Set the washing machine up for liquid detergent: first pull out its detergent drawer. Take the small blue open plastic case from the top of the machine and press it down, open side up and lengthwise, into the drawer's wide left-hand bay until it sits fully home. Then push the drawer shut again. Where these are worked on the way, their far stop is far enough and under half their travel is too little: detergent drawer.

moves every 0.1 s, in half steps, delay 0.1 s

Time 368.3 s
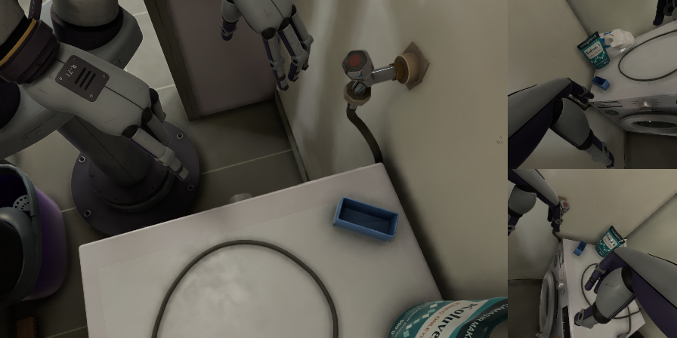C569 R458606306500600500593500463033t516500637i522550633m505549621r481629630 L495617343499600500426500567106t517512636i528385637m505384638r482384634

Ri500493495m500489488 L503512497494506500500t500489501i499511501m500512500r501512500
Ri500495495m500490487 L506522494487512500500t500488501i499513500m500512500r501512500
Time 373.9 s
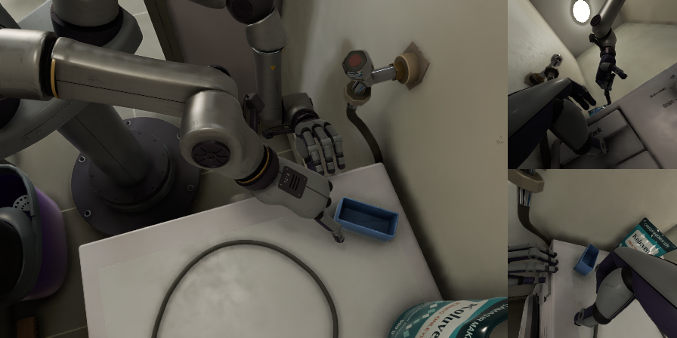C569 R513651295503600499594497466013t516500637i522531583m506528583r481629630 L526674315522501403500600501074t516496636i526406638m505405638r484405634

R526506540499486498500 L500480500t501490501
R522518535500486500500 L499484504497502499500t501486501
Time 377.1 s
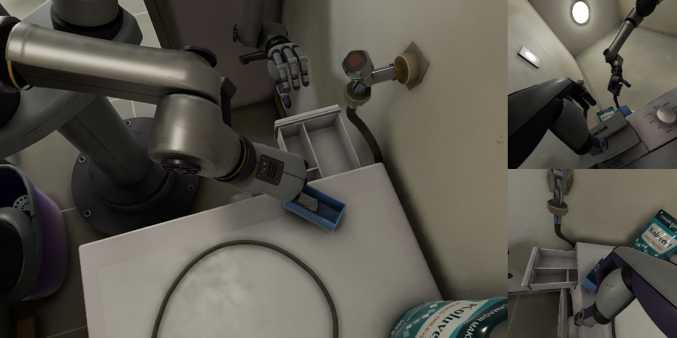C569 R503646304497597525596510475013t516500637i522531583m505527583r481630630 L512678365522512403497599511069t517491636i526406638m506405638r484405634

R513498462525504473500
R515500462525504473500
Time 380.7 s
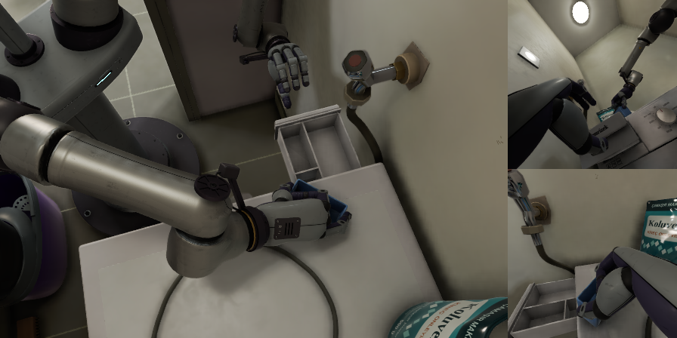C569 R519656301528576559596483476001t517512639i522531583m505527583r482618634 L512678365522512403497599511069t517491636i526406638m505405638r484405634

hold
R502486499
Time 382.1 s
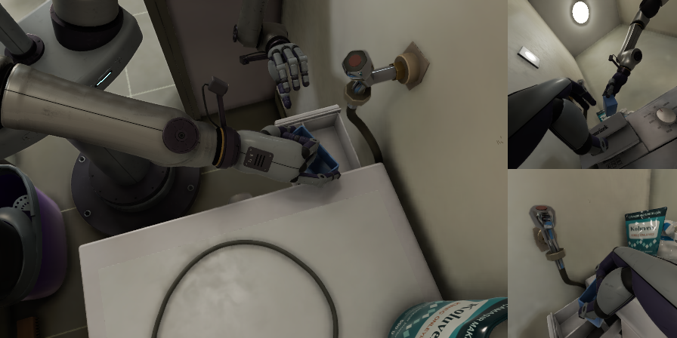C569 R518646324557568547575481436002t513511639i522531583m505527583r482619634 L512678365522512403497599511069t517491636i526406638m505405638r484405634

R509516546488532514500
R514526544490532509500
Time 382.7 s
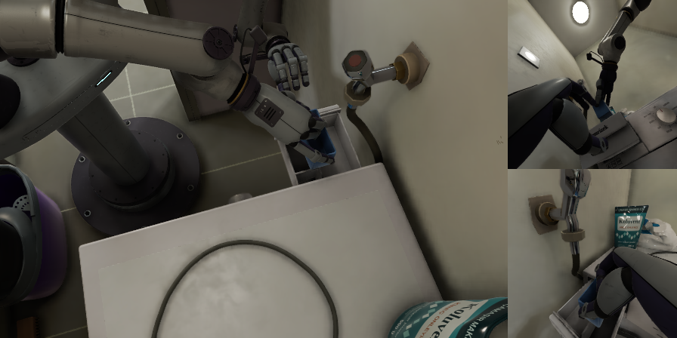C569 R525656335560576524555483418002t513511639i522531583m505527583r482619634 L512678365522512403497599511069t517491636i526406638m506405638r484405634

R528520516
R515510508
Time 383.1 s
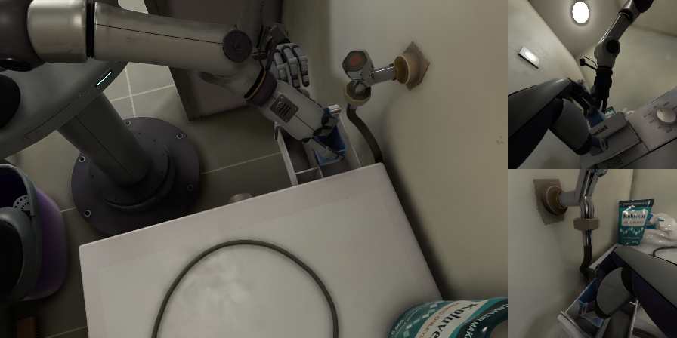C569 R530659338560577523553484417002t513511639i522531583m505527583r482619634 L512678365522512403497599511069t517491636i526406638m505405638r484405634

hold
R500500500
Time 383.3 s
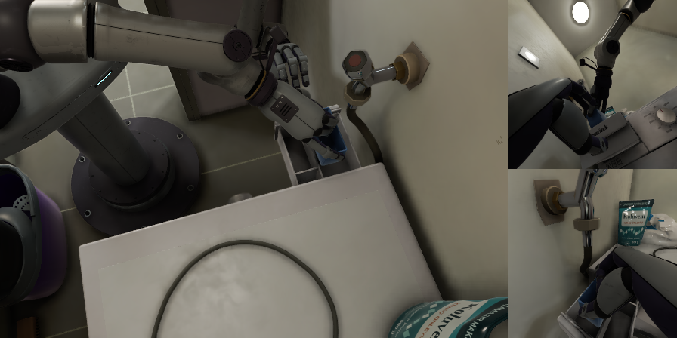C569 R530660338560576523553483417002t513511639i522531583m505527583r482619634 L512678365522512403497599511069t517491636i526406638m505405638r484405634

hold
R502500499
R510510499
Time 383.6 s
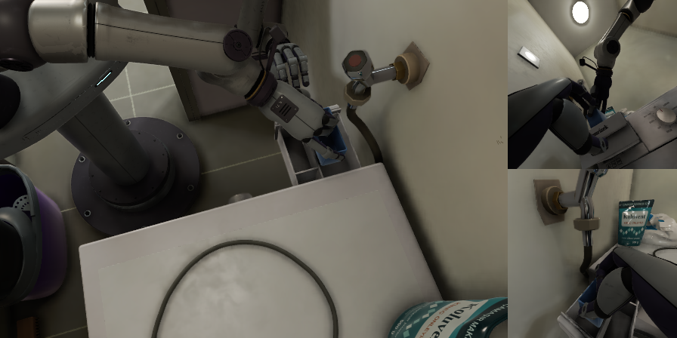C569 R530659338560576523553483417002t513511639i522531583m506527583r482619634 L512678365522512403497599511069t517491636i526406638m506405638r484405634

R518522498
R518530496
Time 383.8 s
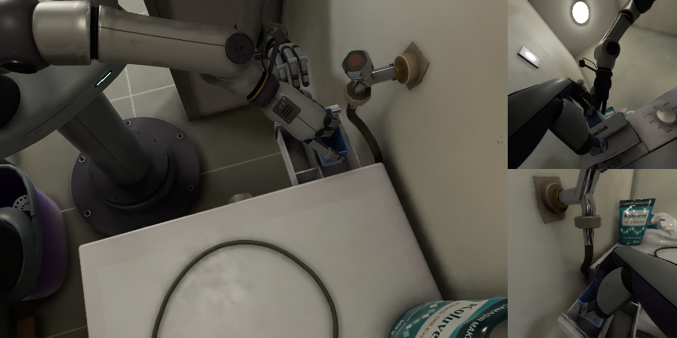C569 R532661338560576523553483417002t513511639i522531583m505527583r482619634 L512678365522512403497599511069t517491636i526406638m506405638r484405634

R512536498
R508536499
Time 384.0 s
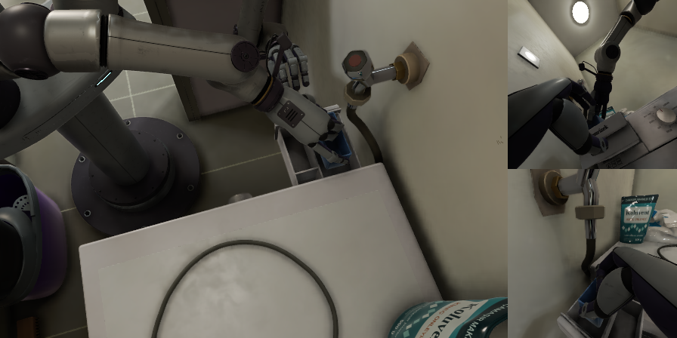C569 R534665338560576523553484417002t513511639i522531583m506527583r482619634 L512678365522512403497599511069t517491636i526406638m506405638r484405634

R506534498
R503530497
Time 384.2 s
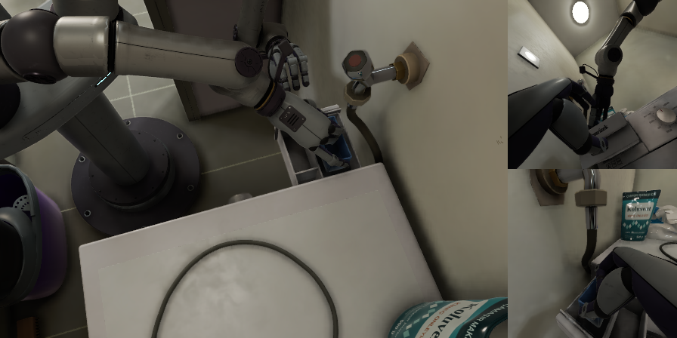C569 R534668338560576523553484417002t513511639i522531583m505527583r482619634 L512678365522512403497599511069t517491636i526406638m505405638r484405634

R503524495
R501524497
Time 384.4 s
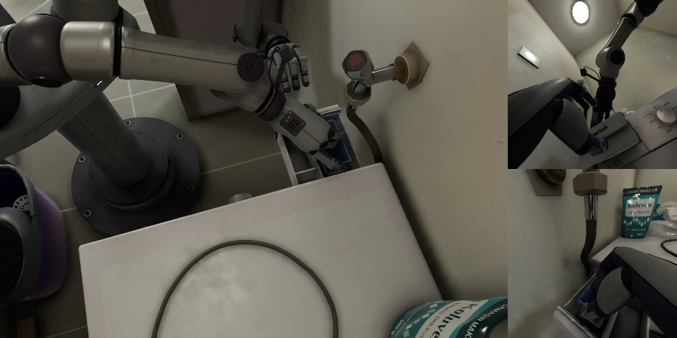C569 R535671337560576523553483417002t513511639i522531583m506527583r482619634 L512678365522512403497599511069t517491636i526406638m505405638r484405634

R501524497
R502524499
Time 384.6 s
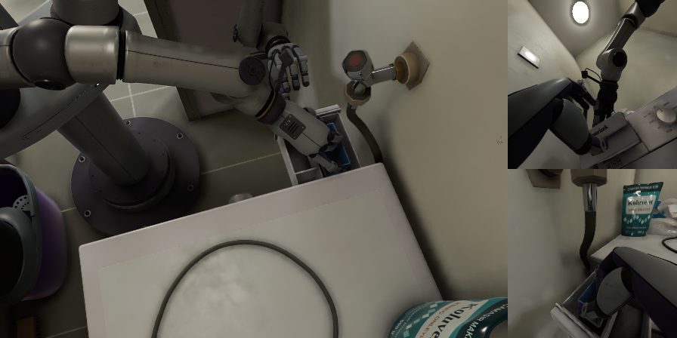C569 R535674337560576523553483417002t513511639i522531583m506527583r482619634 L512678365522512403497599511069t517491636i526406638m506405638r484405634

R500522500
R500514500
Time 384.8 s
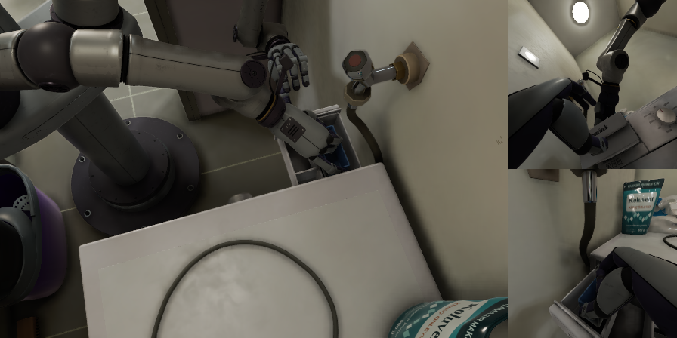C569 R535676337561576523553483417001t513512639i522531583m506527583r482619634 L512678365522512403497599511069t517491636i526406638m505405638r484405634

hold
hold
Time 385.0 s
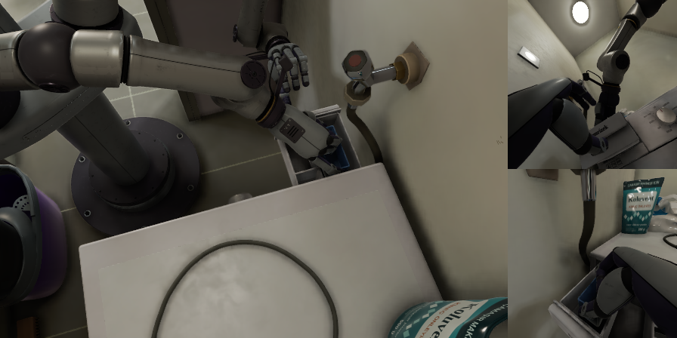C569 R535677337561576523553484417001t514512639i522531583m506527583r482619634 L512678365522512403497599511069t517491636i526406638m506405638r484405634

Rt502491499r500505499
Rt503478497r499507497
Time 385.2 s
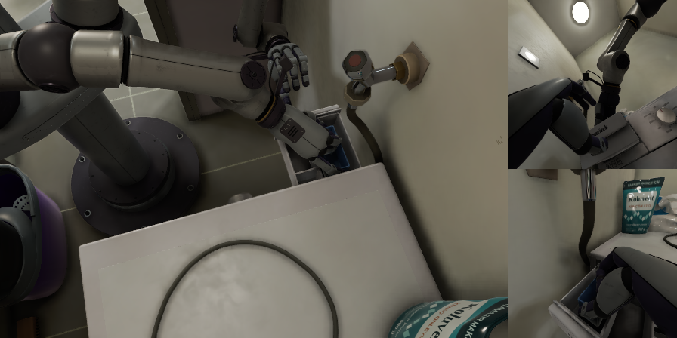C569 R535677337561576524553484417001t514512639i522531583m505527583r482620634 L512678365522512403497599511069t517491636i526406638m506405638r484405634

Rt505477496r499509496
Rt503481496r500504498
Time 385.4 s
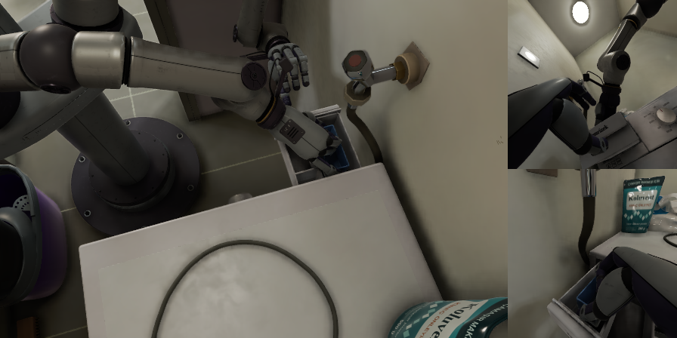C569 R535678336560576523553484417008t516505638i522531583m506527583r482624632 L512678365522512403497599511069t517491636i526406638m505405638r484405634

Rt503481496r500503499
Rt502479496
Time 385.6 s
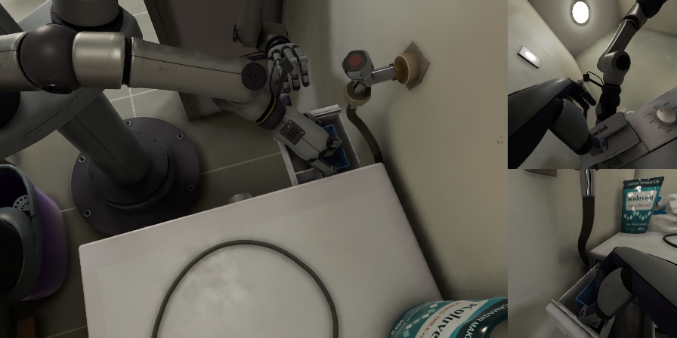C569 R535678336561576522552483416009t516504638i522531583m506527583r482622633 L512678365522512403497599511069t517491636i526406638m505405638r484405634

Rt501480496
R498502507t503481496r499506497
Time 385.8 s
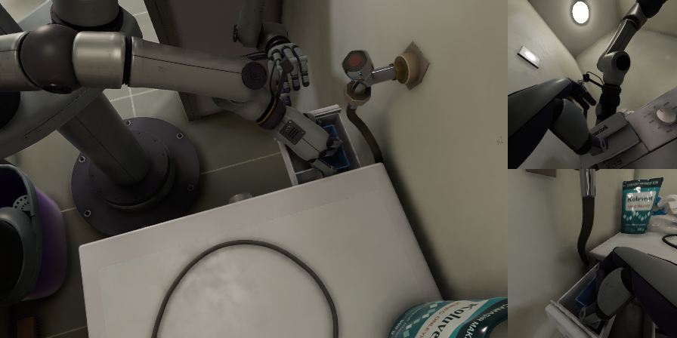C569 R535678336561576522552483416010t515503638i522531583m506527583r482621633 L512678365522512403497599511069t517491636i526406638m506405638r484405634

Rt507481496r499508496
Rr499510495
Rr499511495
Rt509480495r499513494
R500500506r499513494
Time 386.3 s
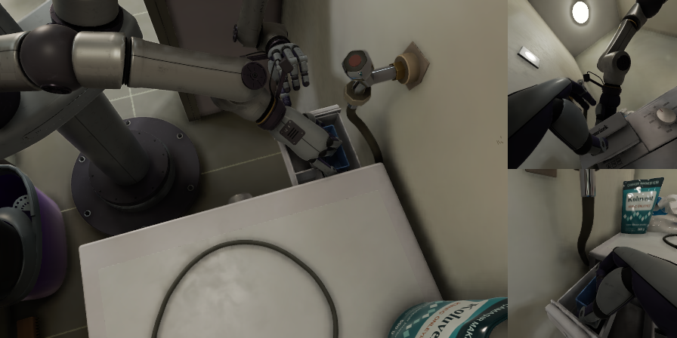C569 R535678336561576523553483417009t516504638i522531583m506527583r482621633 L512678365522512403497599511069t517491636i526406638m505405638r484405634

R500490506t507480495
R498478507t504480495r499513494
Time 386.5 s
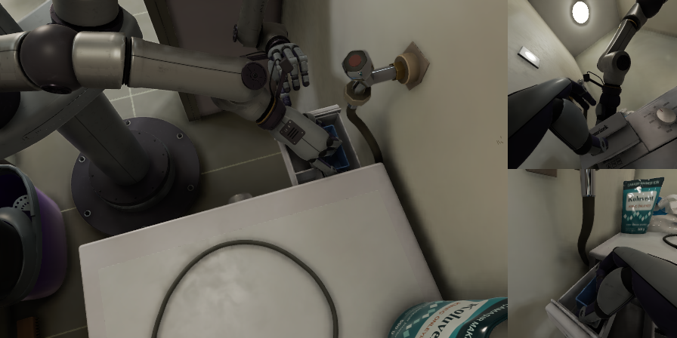C569 R535678336560576522553483417009t517504638i522531583m506527583r482622633 L512678365522512403497599511069t517491636i526406638m505405638r484405634

R495460510t502480496 L498494494
R490446509t501480496 L499486490498500501500
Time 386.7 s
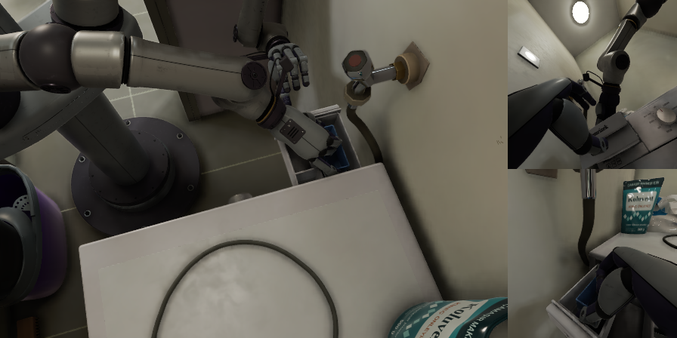C569 R535676336560576523552483417008t515505638i522531583m505527583r482622633 L512678365522512403497599511069t517491636i526406638m505405638r484405634

R480438504t502479496 L498482488497500499500
R472434497t507479496 L498484488497500499500
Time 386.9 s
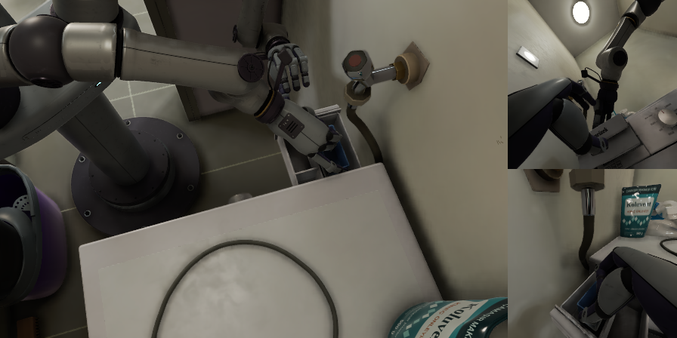C569 R534671337561576523552483416008t511505638i522531583m505527583r482622633 L512676363522511403497599511069t517491636i526406638m505405638r484405634

R461442483t508481496r499510496 L498484486496500499500
R458456469t500494498r500504499 L498484486496500499500
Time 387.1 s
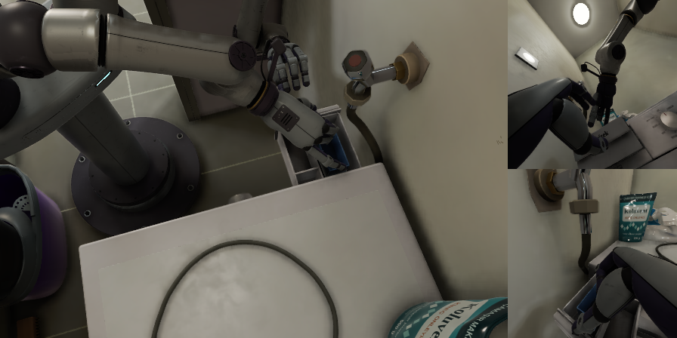C569 R530664336561576523553483417026t516487635i522531583m506527583r481631629 L512675362522510403498600510069t517491636i526406638m506405638r484405634

R465470476t494498499r501494503 L498484488
R476480485t491500499r501493503 L499486490497500499500
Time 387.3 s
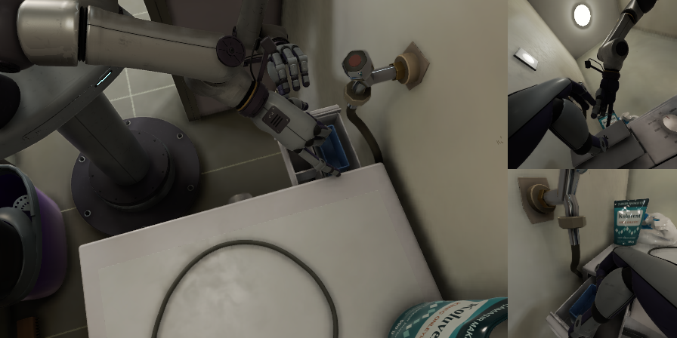C569 R526660333561576523553483417029t517483634i522531583m505527583r481632629 L512673361522508403498600508069t517491636i526406638m505405638r484405634

R487492494r501495502 L499492492
Rr500497501 L501496497498500501500
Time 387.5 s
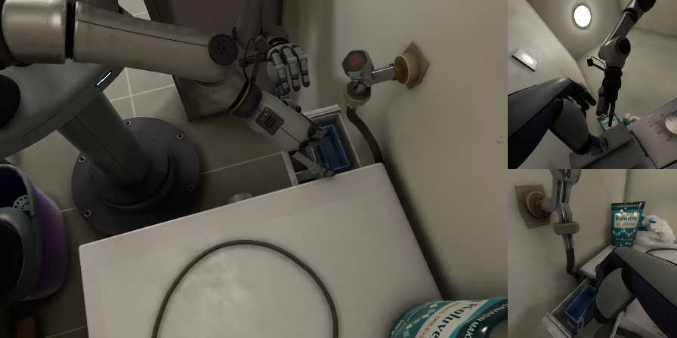C569 R524658332561576523553483417029t511484633i522531583m505527583r481627631 L512671359522507403499600507069t517491636i526406638m506405638r484405634

R500500500
Rt499500500
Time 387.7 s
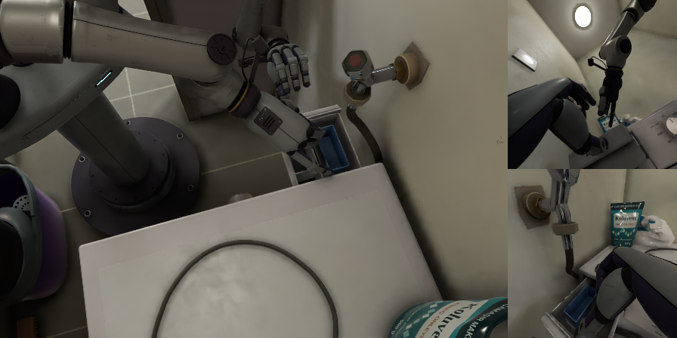C569 R523658331561576523553483417029t510484633i522531583m506527583r481625631 L512671359522507403498600507069t517491636i526406638m505405638r484405634

R499498498 L499502498
R487494494 L502502487
R473486488 L506500475
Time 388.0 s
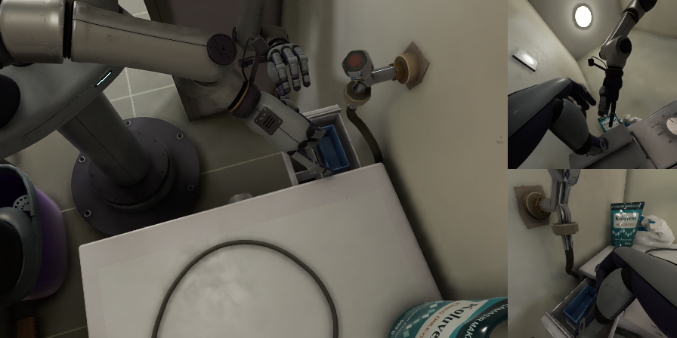C569 R523658331560576523553483417029t509484633i522531583m505527583r482625632 L512671359522507403498600507069t517491636i526406638m506405638r484405634

R455476479 L508500468
R438468472 L510500465
